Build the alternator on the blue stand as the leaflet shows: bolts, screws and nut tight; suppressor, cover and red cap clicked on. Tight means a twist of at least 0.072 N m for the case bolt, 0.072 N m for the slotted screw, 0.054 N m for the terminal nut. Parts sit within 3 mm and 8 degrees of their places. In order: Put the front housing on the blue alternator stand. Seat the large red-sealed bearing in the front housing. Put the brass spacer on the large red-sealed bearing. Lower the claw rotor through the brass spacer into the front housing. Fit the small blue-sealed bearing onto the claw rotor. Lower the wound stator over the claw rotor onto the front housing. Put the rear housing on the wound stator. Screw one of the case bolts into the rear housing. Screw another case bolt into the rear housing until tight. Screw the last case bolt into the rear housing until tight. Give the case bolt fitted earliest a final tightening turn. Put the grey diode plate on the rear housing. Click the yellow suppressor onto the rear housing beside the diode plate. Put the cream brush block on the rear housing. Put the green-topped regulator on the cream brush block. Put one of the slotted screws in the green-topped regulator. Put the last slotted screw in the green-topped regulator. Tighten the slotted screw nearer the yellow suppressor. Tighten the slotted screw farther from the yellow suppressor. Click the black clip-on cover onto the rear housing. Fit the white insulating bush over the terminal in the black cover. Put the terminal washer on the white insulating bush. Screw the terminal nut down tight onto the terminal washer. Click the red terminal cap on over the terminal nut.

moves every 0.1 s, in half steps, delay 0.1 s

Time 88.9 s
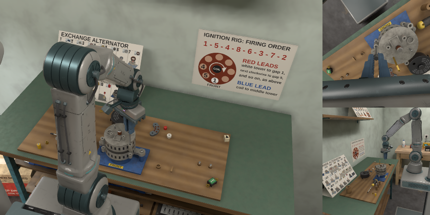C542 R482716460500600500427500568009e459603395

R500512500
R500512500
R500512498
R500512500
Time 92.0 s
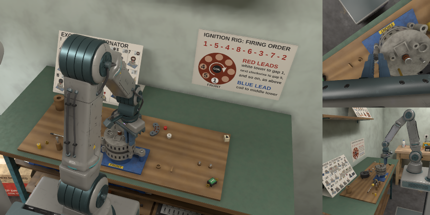C542 R482731460500600500427500568009e463605407

R500500500500588500500
R500500500500610500500
R500500500500612500500
R500500500500612500500
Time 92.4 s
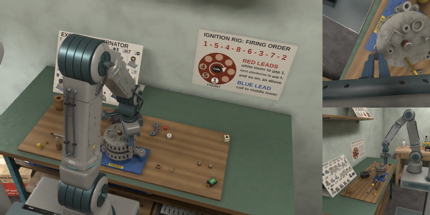C542 R482731460500600500477500597009e463605407

R500500500500610500500
R500500502500610500500
R500500502502612500500
R500500502502612500500
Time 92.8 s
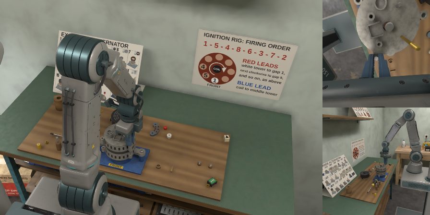C542 R482731460500600500553500585009e462605408

R500500502500612500500
R500500502500612500500
R500500502500612500500
R500500502502610500500
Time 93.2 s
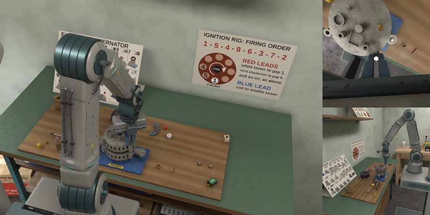C542 R482731460500600500598500521009e461605408

R500500502502610500500
R500500502500612500500
R502500501500612500500
R502500501502612500500
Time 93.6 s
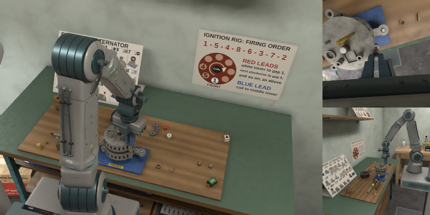C542 R482731460500600500583500445009e459605409

R502500501502612500500
R502500501500612500500
R502500501500610498500
R502500501500612498500
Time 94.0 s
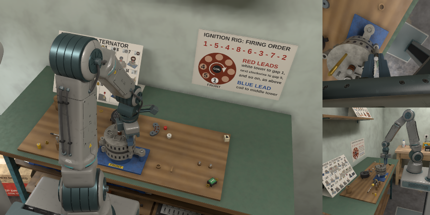C542 R482731460500600500519500402009e458605409

R502500501502612500500
R502500501502612500500
R502500501502610500500
R502500500500612498500
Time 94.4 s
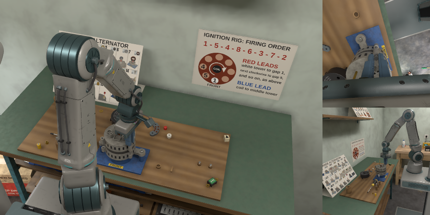C542 R482732460500600500443500418009e456605410

R502500500500612498500
R502500500500612500500e481502507
R502500500502604500500
R502498500500566498500
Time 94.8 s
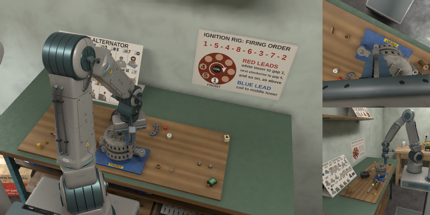C542 R482732460499600500402499483009e454606411

R502498500500526498500
hold
hold
R500500500500500500500
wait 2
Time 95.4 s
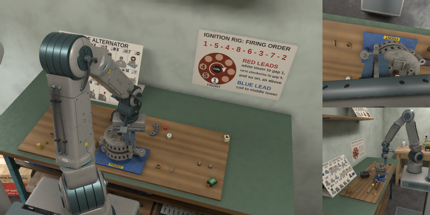C542 R482732460500600500400500503009e452606411

hold
R500500500500500500510
hold
hold
hold
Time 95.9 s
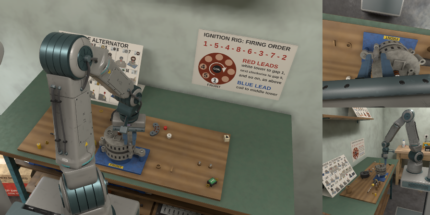C542 R482732460500600500400500503019e452606411

R500500500500496500500
R502500500500464500500
R502500500500422500500
R502498500500394500500
R500498500500388500500
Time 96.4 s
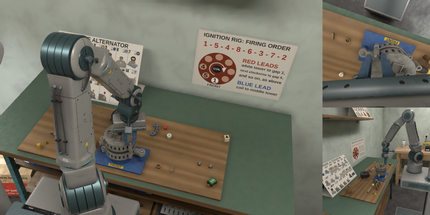C542 R482732460500600500403500477019e453606411

R500500500500388500500
R500502500498388500500
R500500500498386500500
R500500500500386500500
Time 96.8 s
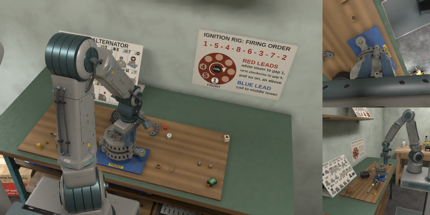C542 R482732460500600500449500414019e456606410

R500500498500388500500
R500500500500388500500
R500500500498388500500
R500500500498388500500
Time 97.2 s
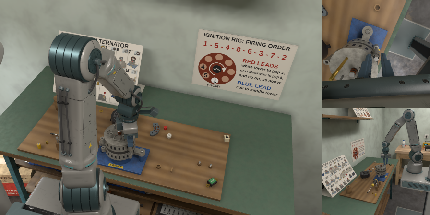C542 R482732460500600501527500404019e458605409

R500500500500388500500
R500498500500386502500
R500500500500386500500
R500500500500388500500
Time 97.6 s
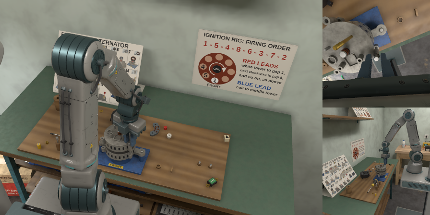C542 R482731460500600501588500453019e460605408

R500500500500388500500
R502500500500388500500
R502500500500386500500
R500500500500386500500
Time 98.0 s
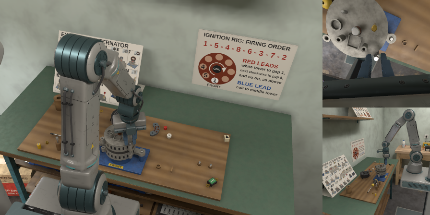C542 R482731460500600501595500530019e461605408

R500500500500388500500
R500500500500388498500
R500500500500388498500
R500500500500386500500
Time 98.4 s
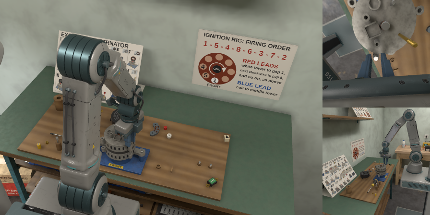C542 R482732460500600500544500590019e462605407

R500500500500386500500
R500500500500390500500
R500500500500424500500
R500500500500466500500
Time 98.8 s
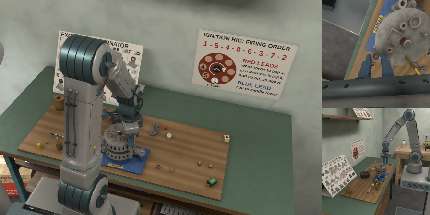C542 R482732460500600500466500594019e464605407

hold
R500500500500500500481
hold
hold
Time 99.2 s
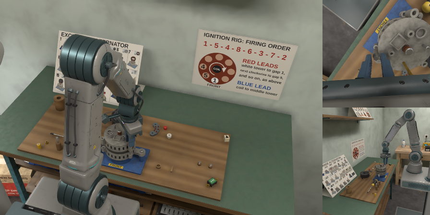C542 R482732460500600500452500588010e464605407

hold
R500500500500504500500
R500500500500536500500
R500500500500576500500
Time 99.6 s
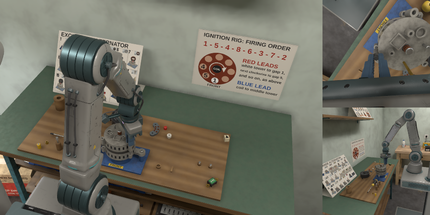C542 R482732460500600500455500589009e464605407

R500500500500602500500
R500500500500610500500
R500500500500610500500
R500500500500610500500
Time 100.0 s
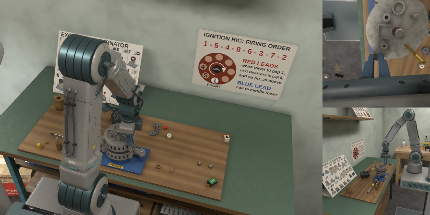C542 R482732460500600500525500597009e463605407

R500500502500610500500
R500500502500610500500e487500505
R500500502502610500500
R500500502502610500500
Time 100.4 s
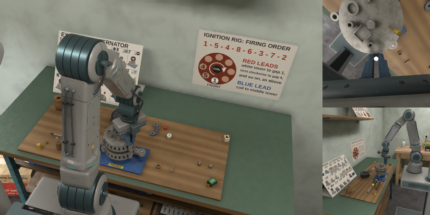C542 R482732460500600500586500551009e461605408

R500500502500610500500
R500500502500610500500
R500500502502610500500
R500500502502610500500
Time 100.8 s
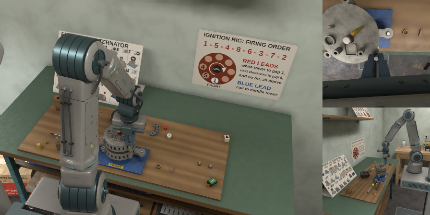C542 R482732460500600500597500475009e460605409

R502500501500610500500
R502500501500610500500
R502500501502610500500
R502500501502610500500
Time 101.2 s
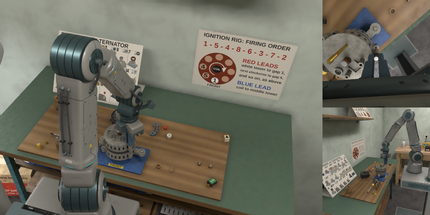C542 R482732460500600500551500414009e458605409

R502500501500610500500
R502500501500610500500
R502500501500610498500
R502498501501610498500
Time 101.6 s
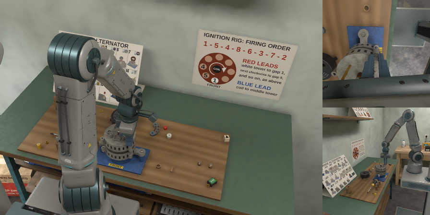C542 R482732460499600500476500403009e457606410

R502498500501610498500
R502498500502610500500
R502498500500610500500
R502498500500610500500
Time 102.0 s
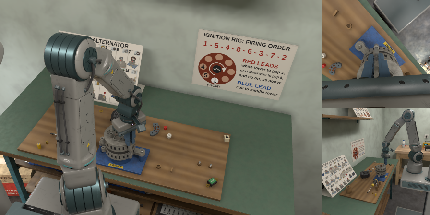C542 R482732460500600500414500448009e455606410

R502498500500610500500
R502498500500606500500
R502498500500574500500
R502498500500532498500
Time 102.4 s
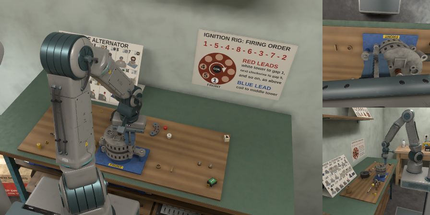C542 R482732460500600500402500521009e453606411

hold
hold
R502498500500500500510
hold
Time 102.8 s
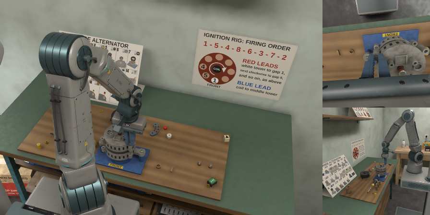C542 R482732460500600500404500528009e452606412

hold
hold
R498500500500498500500
R500500500500464500500
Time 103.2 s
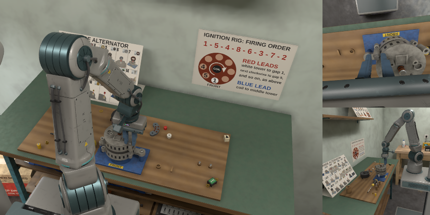C542 R482732460500600500404500528019e452606412

R500500500500420500500
R500500500500394500500
R500500500500388500500
R500500500500388500500
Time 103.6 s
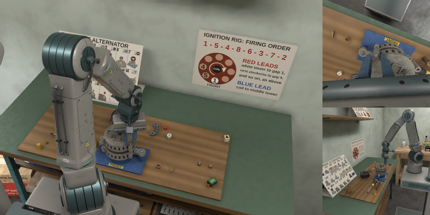C542 R482732460500600500404500472019e454606411

R500500500500388500500
R500500498498388500500
R500500498498386500500
R500500500500386500500
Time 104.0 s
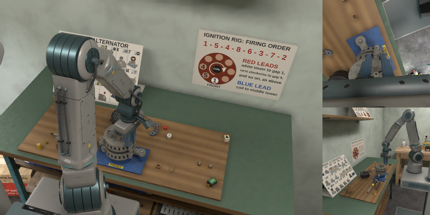C542 R482732460500600500453500412019e456606410

R500500500500388500500
R500500500500388500500
R500500500498388500500
R500500500498388500500
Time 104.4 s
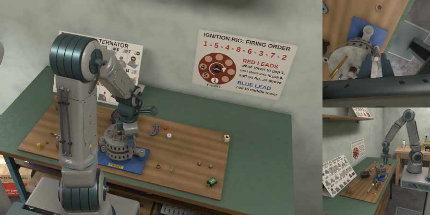C542 R482732460500600501531500405019e458605409

R500500500500386500500
R500500500500386500500
R500500500500388500500
R500500502498388500500
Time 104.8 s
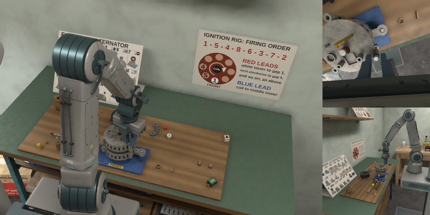C542 R482732460500600500590500457019e460605408

R500500500500388500500
R500500500500386500500
R500500500500386500500
R500500500498386500500
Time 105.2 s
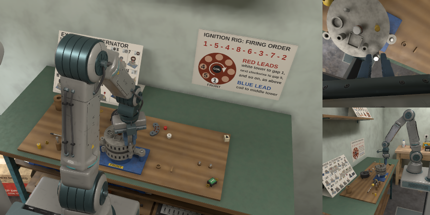C542 R482732460500600501594500535019e461605408

R500500500500388500500
R500500500500388500500
R500500500500388500500
R500500500500388500500
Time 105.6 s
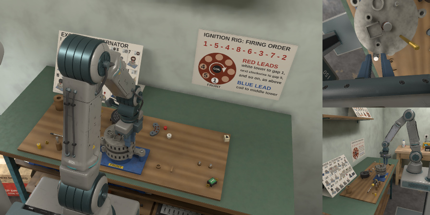C542 R482732460500600500539500592019e463605407

R500500500500390500500
R500500500500422500500
R500500500500466500500
hold
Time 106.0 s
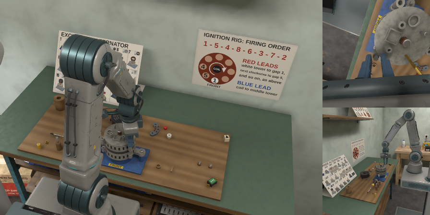C542 R482732460500600500477500597019e464605407

R500500500500500500481
hold
R500500500
hold
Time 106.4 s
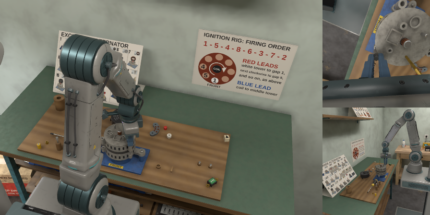C542 R482732460500600500476500597009e464605407

R500500500500504500500e492500502
R500500500500536500500
R500500500500580500500
R500500500500606500500
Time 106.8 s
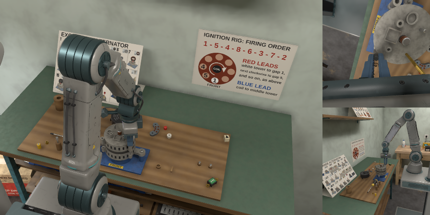C542 R482732460500600500492500600009e463605408

R500500500500612500500
R500500500500612500500
R500500500500614500500
R500500500500614500500
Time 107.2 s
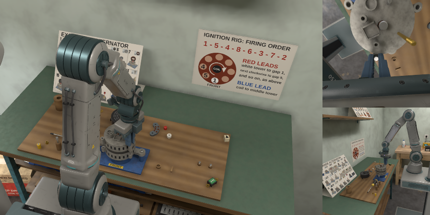C542 R482732460500600500566500575009e462605408

R500500500500614500500
R500500500500612498500
R500500502500612498500
R502500501500614500500
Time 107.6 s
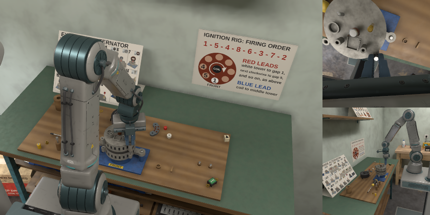C542 R482732460500600500600500504009e460605408

R502500501502614500500
R502500501502612500500
R502500501502612500500
R502500500500614500500
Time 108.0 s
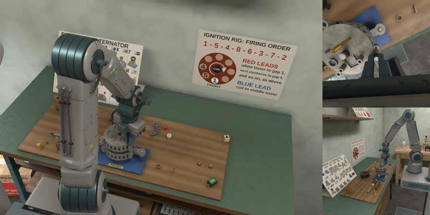C542 R482732460500600500572500431009e459605409

R502500500500614500500
R502500500500614500500
R502500500502612500500
R502500501501612498500
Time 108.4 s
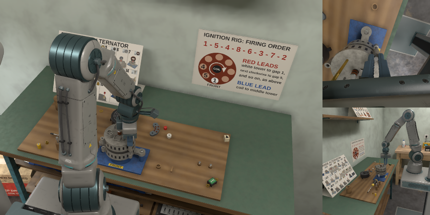C542 R482732460500600500499500400009e458606410

R502500501500614500500
R502500500500614500500
R502500500500614500500
R502500500500612498500e481502507
